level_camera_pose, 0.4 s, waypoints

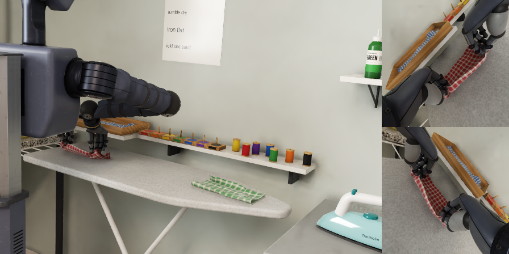R -371 479 1809, 0 100 5, 8 -5 100, 0, tips 17 49 121, 23 56 126, 5 52 124, -13 50 122, -28 51 110. L -507 478 1894, 3 100 3, -74 5 -67, 0, tips 14 -52 119, 22 -58 126, 4 -56 125, -13 -51 122, -28 -53 109. Base. Camera 1403, 1 19 98, 100 -7 0
R407620702500600505508495600000t500500500i500500500m500500500r500500500l500500500 L373620724503600503426505433000t500500500i500500500m500500500r500500500l500500500 B500500500

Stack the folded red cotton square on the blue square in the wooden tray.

R408615703t504528482i496476488m500491496l500501500 L374615724503600503426504433000t506476485i498524489m501510495r500499500l500499500
